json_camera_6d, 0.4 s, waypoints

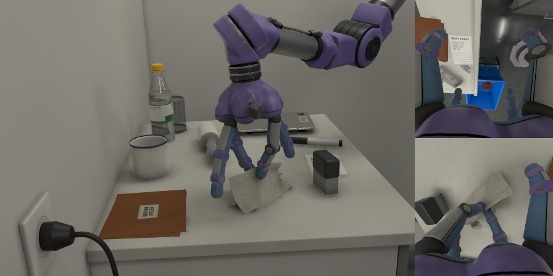R 97 62 904, 14 96 26, -72 -9 69, 0, tips 0 -8 181, 117 0 177, 0 10 181, -116 0 177. L 555 51 443, 6 95 32, -77 -16 62, 195, tips 0 110 179, 110 0 179, 0 -110 179, -110 0 179. Camera 408, -6 -95 -32
{"right": {"position": [0.097, 0.062, 0.904], "rotation": [-0.685, 0.283, -0.672, -0.715, -0.087, 0.693], "gripper": 0.000, "thumb": [0.000, -0.008, 0.181], "index": [0.117, 0.000, 0.177], "middle": [0.000, 0.010, 0.181], "ring": [-0.116, 0.000, 0.177]}, "left": {"position": [0.555, 0.051, 0.443], "rotation": [-0.638, 0.278, -0.718, -0.768, -0.162, 0.620], "gripper": 0.195, "thumb": [0.000, 0.110, 0.179], "index": [0.110, 0.000, 0.179], "middle": [0.000, -0.110, 0.179], "ring": [-0.110, 0.000, 0.179]}}

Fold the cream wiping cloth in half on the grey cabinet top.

{"right": {"position": [0.098, 0.057, 0.900], "rotation": [-0.685, 0.284, -0.671, -0.712, -0.067, 0.699], "gripper": 0.000, "thumb": [0.000, 0.006, 0.173], "index": [0.116, 0.000, 0.177], "middle": [0.000, -0.009, 0.170], "ring": [-0.116, 0.000, 0.177]}, "left": {"position": [0.555, 0.051, 0.443], "rotation": [-0.638, 0.279, -0.718, -0.768, -0.162, 0.620], "gripper": 0.195, "thumb": [0.000, 0.110, 0.179], "index": [0.110, 0.000, 0.179], "middle": [0.000, -0.110, 0.179], "ring": [-0.110, 0.000, 0.179]}}
